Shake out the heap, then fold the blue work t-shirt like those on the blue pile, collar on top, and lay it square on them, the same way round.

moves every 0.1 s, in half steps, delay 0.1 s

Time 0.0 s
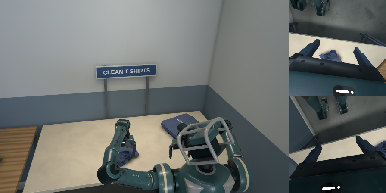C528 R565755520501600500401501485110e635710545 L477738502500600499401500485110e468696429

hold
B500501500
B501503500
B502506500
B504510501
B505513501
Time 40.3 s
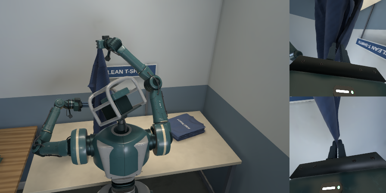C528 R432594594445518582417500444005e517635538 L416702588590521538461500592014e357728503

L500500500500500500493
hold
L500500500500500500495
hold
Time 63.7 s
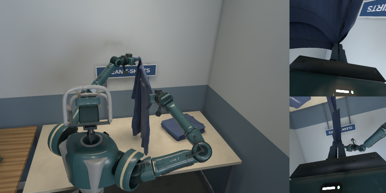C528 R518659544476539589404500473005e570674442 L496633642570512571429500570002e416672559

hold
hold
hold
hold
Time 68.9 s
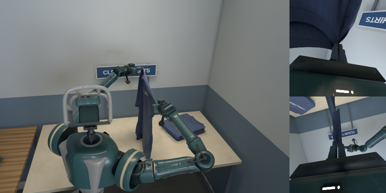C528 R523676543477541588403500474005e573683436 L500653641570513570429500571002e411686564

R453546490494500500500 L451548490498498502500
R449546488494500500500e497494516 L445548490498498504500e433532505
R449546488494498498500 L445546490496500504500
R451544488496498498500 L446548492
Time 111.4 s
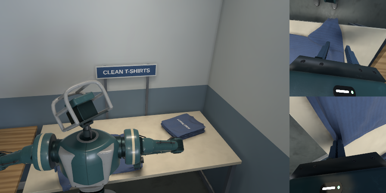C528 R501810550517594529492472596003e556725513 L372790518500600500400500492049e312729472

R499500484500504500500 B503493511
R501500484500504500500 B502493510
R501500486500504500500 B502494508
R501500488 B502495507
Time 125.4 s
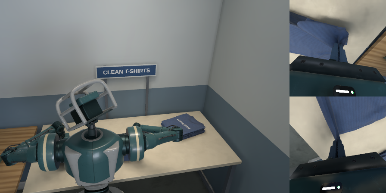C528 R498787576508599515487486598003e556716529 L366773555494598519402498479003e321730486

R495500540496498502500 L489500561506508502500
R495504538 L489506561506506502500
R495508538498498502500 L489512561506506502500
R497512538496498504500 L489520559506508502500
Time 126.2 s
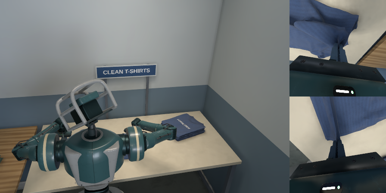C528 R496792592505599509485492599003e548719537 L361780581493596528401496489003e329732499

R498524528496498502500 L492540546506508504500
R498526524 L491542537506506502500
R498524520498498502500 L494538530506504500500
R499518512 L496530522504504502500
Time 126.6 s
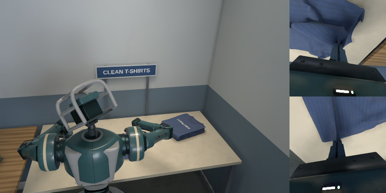C528 R495797598503600506484494599003e542720541 L360789591493595531400495494003e334734503

R499512508 L497520516
R500508504498500500500 L499510508502502500500
hold
hold
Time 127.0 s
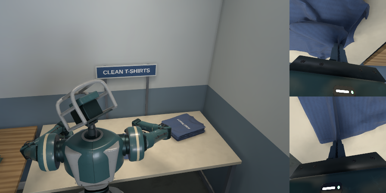C528 R495799599503600505484496599003e540722542 L359792593493594533400494496003e337736505

hold
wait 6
R500504500 L500504502
R500508500498498500500 L500512502
R500514500494498502500 L500520500500502500500
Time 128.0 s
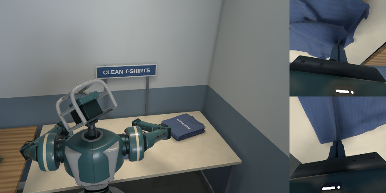C528 R495800599503600505484495599003e540722542 L359793593493594533400494496003e337736505

R500518502492500501500 L500526500500504502500
R500520502492500499500 L500530502500506502500
R500522500492498499500 L500534502500506500500
R502526500490498501500 L500536500500506500500
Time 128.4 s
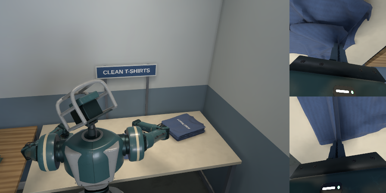C528 R495803600502600500483500599003e537724543 L359798594493594533400493499003e338738505

R500526502490498501500 L500536500502506502500
R502522502492498499500 L500532502502504502500
R500518500494498500500 L500528502500504500500
R500514498494500500500 L500522500e504500504
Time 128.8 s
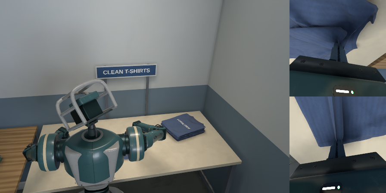C528 R495808600502600493482507598003e532726545 L359806594494594534400493502003e340740505

R502510500496500500500 L500514500500502500500
L498506500
L500502500
hold
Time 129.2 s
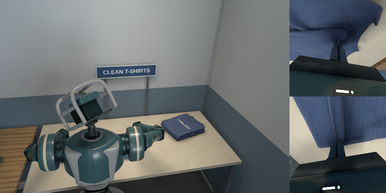C528 R495811600502600490481510598003e530728545 L359809594495594534400493504003e341740505

R500500500
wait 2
R500498496 L500494494
R501494492 L501488488498498500500
R503488488500502500500 L502480480496496500500
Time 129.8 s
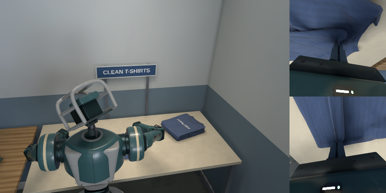C528 R495811600502600490481510598003e530727545 L359808594495594534400493504003e341740505

R503484484 L506474474496496498500
R504480478502502502500 L504468468494496498500
R504478476 L505466464494494498500
R504480474502502500500 L507464462494494498500
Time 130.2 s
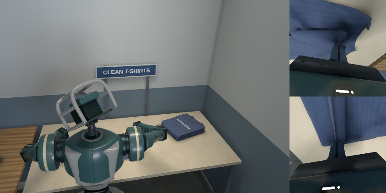C528 R495807596501600491483509598003e535726543 L360803588495595531400494501003e337739502

R502480476502502500500 L507466460494494496500
R504480474502502500500 L507466460494494496500
R504480474502502500500 L507466460494494498500
R504482474502502500500 L507468458492494497500
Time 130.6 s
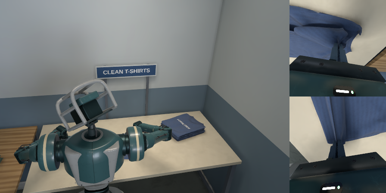C528 R496803591501600493484507598003e542723540 L361795580496596527400497496003e331737497

R504484472 L507468458492494497500
R504484472502500500500 L505468458492494497500
R506484472 L505470458490496497500
R504484472502500500500 L507472456490496497500
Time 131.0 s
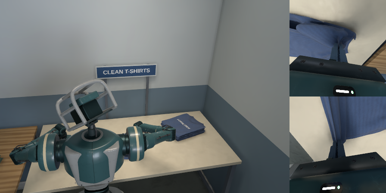C528 R497799585501600495485505599003e547721536 L363788571496597522400498492003e327735493

R504484472502500500500 L507470456490496497500
R504484472504500500500 L508470454490494497500
R504484472 L507472456490494499500
R504488474502500502500 L507476458492496499500e487484489
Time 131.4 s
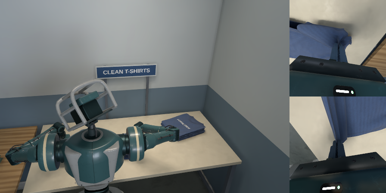C528 R498795579500600498485502599003e552719533 L364781561498599515401499488003e324733490

R504490476 L505480466492496497500
R503492482 L504486472
R503494488500500500500 L504490480496498498500
hold
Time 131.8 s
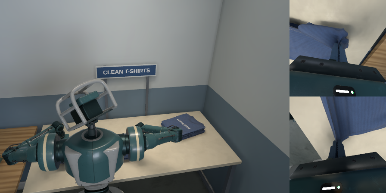C528 R499793574499600499485501599003e556717529 L365777553498599510401500486003e322730487

R500500498 L500498498498500500500
hold
hold
hold
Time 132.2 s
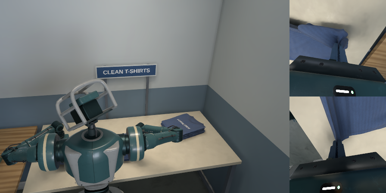C528 R499793573499600499485501599003e556716529 L365776552499600509401500485003e322730487

hold
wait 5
R500500496 L503500492500498500500
R503500490502500498500 L503500484
R503500484 L504502474498496500500
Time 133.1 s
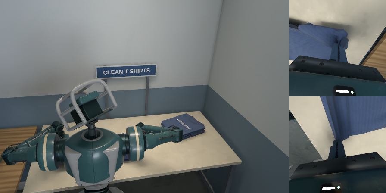C528 R499793573499600499485501599003e556716529 L366776551499600508401500485003e322730487

R504502480 L507504466498494500500
R502502476 L509506459496492500500
R504502472 L509508457496492498500
R504504472502500500500 L507510456496492498500
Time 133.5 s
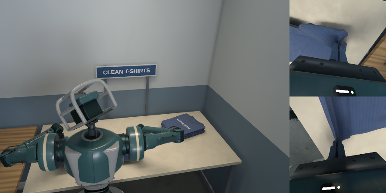C528 R499793568500600500485500599003e558716527 L367777544498600507402500481003e320730483

R502506474504500500500 L509512459496492500500
R504508476504500500500 L507518460496492500500
R504510476504500500500 L507524462496492500500
R504514476506500500500 L507530462496494500500
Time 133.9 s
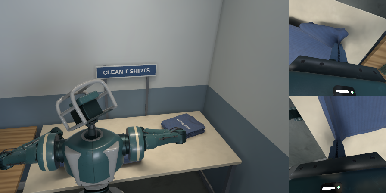C528 R500794563500600502485498599003e561715523 L369780535499600504403500475003e318730478

R504516478506500500500 L507532466496494500500
R502518480506500502500 L506534470496494498500
R501516482506500502500 L504532476496494498500
R503514488504500500500 L503526482
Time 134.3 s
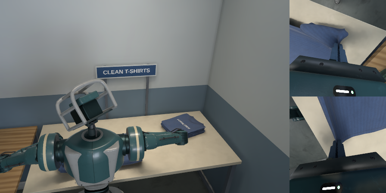C528 R501797558499600507485493599003e563715520 L370787528500600501405500470003e318731473

R501510492 L503518488498498500500
R500504496502500500500 L500508494
hold
L500500500
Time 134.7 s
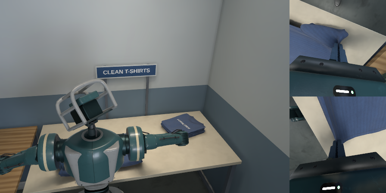C528 R501799556499600509485491598003e563715519 L371791525500600500405500468003e318732471

hold
hold
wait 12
R500500502
R500500506498500500500 L497496508
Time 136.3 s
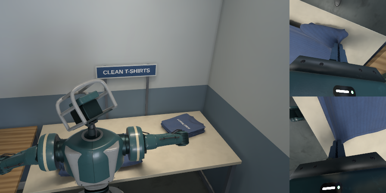C528 R501799556499600509485491598003e563715519 L371791525500600500405500468003e318732471

R499496512 L497490516502502500500
R499494518496500498500 L496486528502506500500
R496494524494500498500 L493482536502508502500
R496494530492500499500 L493482544502508502500
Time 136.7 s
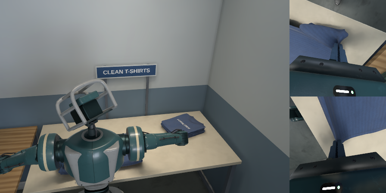C528 R501799558499600507485493599003e562716520 L370789528500600501405500470003e318732473

R496492532492500499500 L492484548504510500500
R495494534492500499500 L492486550504510500500
R496496532492500499500 L490490549504510500500
R496498532492500497500 L490494549504510500500
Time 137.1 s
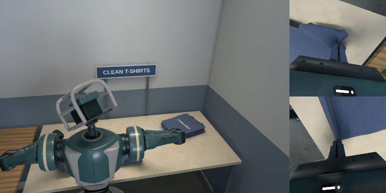C528 R500797565500600501485499599003e559717525 L368785538499600503403500477003e320733479

R495498534492500497500 L490496549504510502500
R496500532492500499500 L490498547504510502500
R496500532492500499500 L490502547506510502500
R496504532492500497500 L490508549508510503500
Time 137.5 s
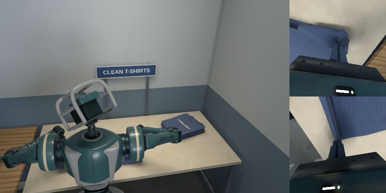C528 R499797572501600495485505599003e554719530 L366785549499600505401500485003e323733485

R496508532492500497500e472504528 L490516549508510503500
R496512530492500499500 L490522549510510503500e510502521
R496512532492500499500 L490524549510510503500
R498512530492500497500 L492526548510508503500
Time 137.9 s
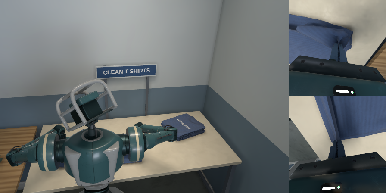C528 R498799579502599489485512598003e548720536 L364788560498599511400498492003e325734490

R498512530492500497500 L492528546510508503500
R498514528492500499500 L492528546508508503500
R496514526494500500500 L492526546508506503500
R496516526496500498500 L493526544508506503500
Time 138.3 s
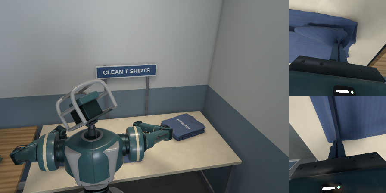C528 R497802585503598482485518597003e541723541 L363794570497598518400497498003e329736494

R496516526496500498500 L493528542508506503500
R496516526496500500500 L493528542508504501500
R496518524496500500500 L493530542506504502500
R498518522496500500500 L493528538506504502500
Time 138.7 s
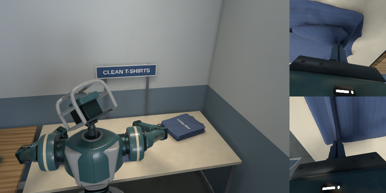C528 R496805591504598479486522597003e534725544 L361800580496597523400496502003e333738498

R499514518 L494524532506504502500
R499510514498500500500 L494518522
R499508508 L499512516504502500500
R500504504 L499508508
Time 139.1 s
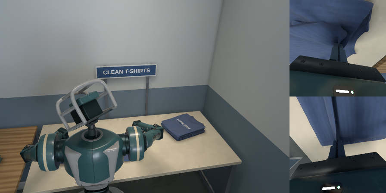C528 R496808595504597476485524596003e527727547 L360806587496596526400494505003e338740502

L500502502
hold
hold
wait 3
R500506504 L500506502
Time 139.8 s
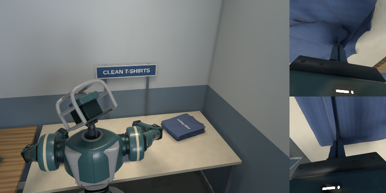C528 R496809596504597476486524596003e526727547 L360806588496596527400494505003e338740503

R499512510 L500512502
R499514512 L500514502
R499512510 L498512500
R500508506500500498500
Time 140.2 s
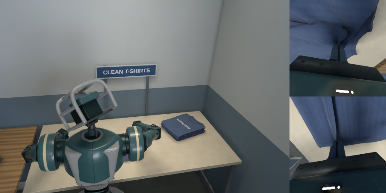C528 R496811597503597476485524596003e523728548 L360808588496596527400494505003e339741503

L500502500
hold
hold
hold
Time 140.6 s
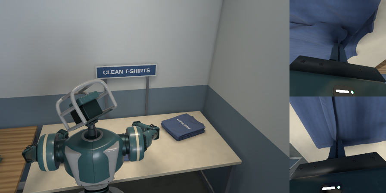C528 R496812598504597476486524596003e522729548 L360809588496596527400494505003e340741503

R500500500500500500510 L500500500500500500507
R500500502500500500516 L500500500500500500517
R500500504 L500498500
R500498504500500500511 L500498500500500500518
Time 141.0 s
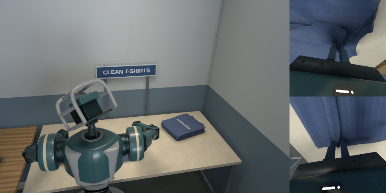C528 R496812598504597476486524596019e522729548 L360809588496596527400494505017e340741503

hold
R500500502 L500498500
R500500502
hold
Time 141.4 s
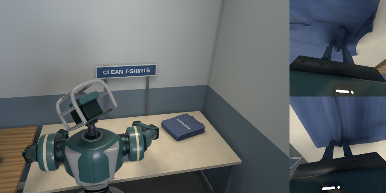C528 R496812599504597476486524596028e521728548 L360809588496596527400494505030e339741503

hold
R497498508504500502500 L500496500
R495498518508498503500 L500492502500500500506
R494494530514498503500 L500486504502500500500
R493490538518500503504 L500480504504500502508
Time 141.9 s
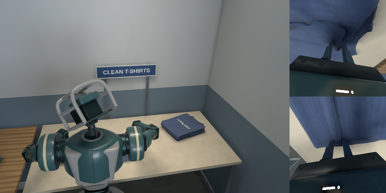C528 R495811601503598479485521597028e521728549 L360808588496596528400494505033e339740503

R495484536520498504500 L498474506506500502500
R496478530522494504507 L499470510508500501500
R498472524520486502500 L501466512510502501500
R498468520518482501504 L501464514510502503504
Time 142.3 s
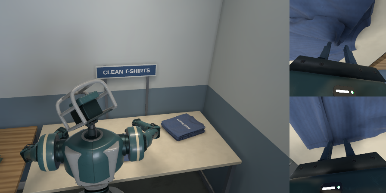C528 R494808608501600493482507598037e524726548 L360803590495595532400493505041e337739502

R501460518516480501500 L501462518512502505500e488484501
R503452516516480501505 L503462518512504503503
R503446514516480501500 L502460520512504503500
R505442510516480501503 L502458522512502503500
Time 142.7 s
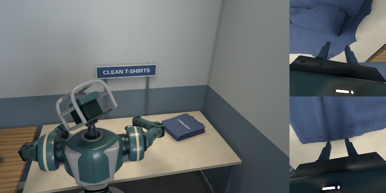C528 R494799612500600506468494595046e531722547 L360794593494592540401490506048e335736502

R505444508514480501500 L504460520510502503500
R506448506512484501500 L505464518510502503500
R504458506510488501500 L503472516508502503500
R502470502506492500500 L503482512504502500503
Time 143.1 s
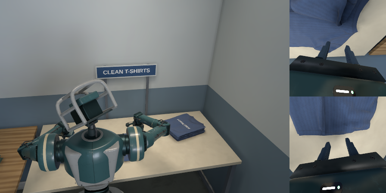C528 R495787614498598517455484588049e539717545 L361786598492588547401488507048e334735503

R500484502 L504490506502500500500
hold
R500500500500500500500
hold
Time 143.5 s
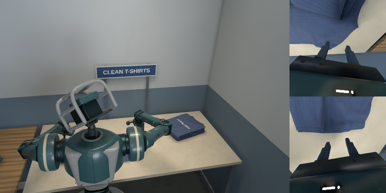C528 R495783615497598520452481586049e540715544 L362783599492587549401487507051e335734504

hold
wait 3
Re504506498 Le496506500
Re506512498 L498498500e494512502
R500498500e506514498 Le494516502
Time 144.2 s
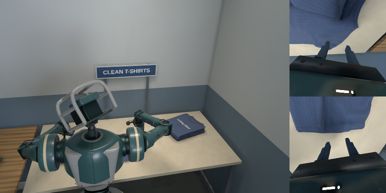C528 R495783615497598520452481586049e541715544 L361783599492587549401487507051e334734504

Re506516498 Le496518502
Re506520498 Le496522504
Re506524500 L502500500e494524504
Re506524500 Le494524506
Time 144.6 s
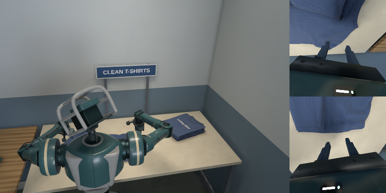C528 R495783615497598520452481586049e542719544 L361783599492587549401487507051e333739504

Re506526500 Le496526506
Re504526500 Le496526504
Re504526500 Le496526504
Re504526500 Le496526506
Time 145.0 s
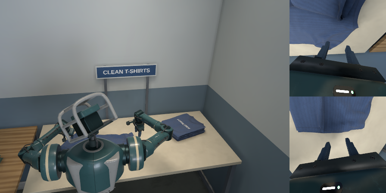C528 R495783615497598520452481586049e543725544 L361783599492587549401487507051e332744506

R500500500e502524500 Le498524506
Re502522500 Le498522504
Re502520500 Le498518504
Re502518500 L500502500e498516504
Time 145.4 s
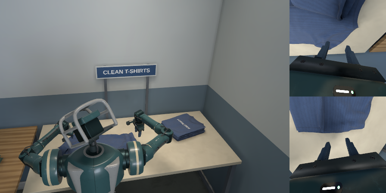C528 R495783615497598520452481586049e543730544 L361783599492587549401487507051e332749507

Re500514500 Le498514502
R500502500
hold
hold
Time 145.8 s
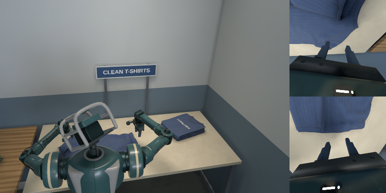C528 R496783615497598520452481586049e543733544 L361783599492587549401487507051e331752508

hold
hold
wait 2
B508498500
B522493500
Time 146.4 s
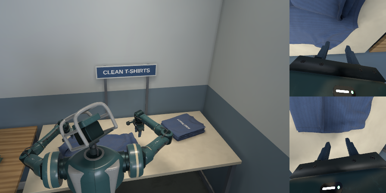C528 R496783615497598520452481586049e543733544 L361783599492587549401487507051e331752508

B537489500
B546486500
R500502502 B549485500
B544487500
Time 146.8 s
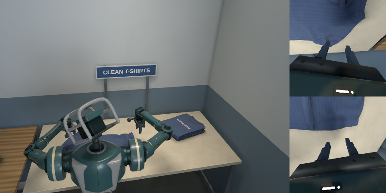C528 R497783629497598520452481586049e545733559 L363783614492587549401487507051e333752522

B533490500
B517495500
hold
hold
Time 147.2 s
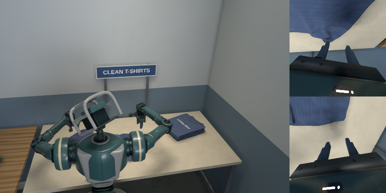C528 R498784645497598520452481586049e546733574 L364784630492587549401487507051e334752538

hold
hold
hold
hold
